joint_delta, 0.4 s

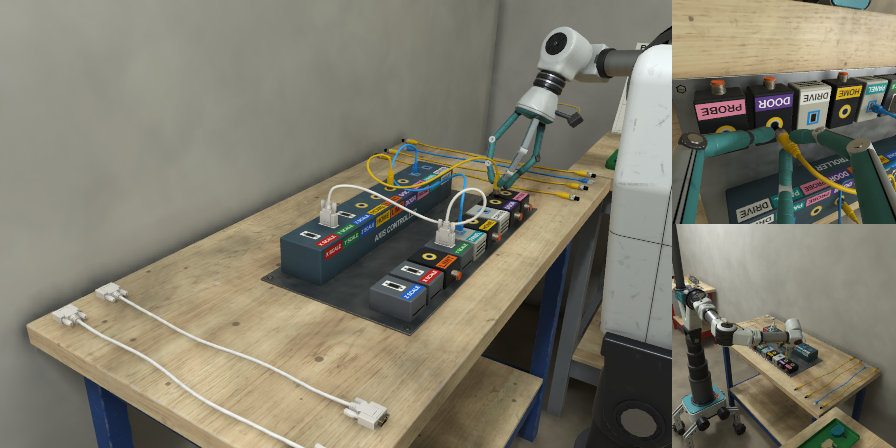R joints 112 103 -117 81 -66 80 95, 385 -572 91, 21 41 -89, 45 77 46, 17, tips 0 -18 199, 10 8 201, -11 9 201. Torso joints 371. Base. Camera -21 609 532, 53 -74 -41, -82 -58 0

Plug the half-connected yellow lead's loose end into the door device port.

R504507476480548488457509t500500500i470498489m531497488 B500500500
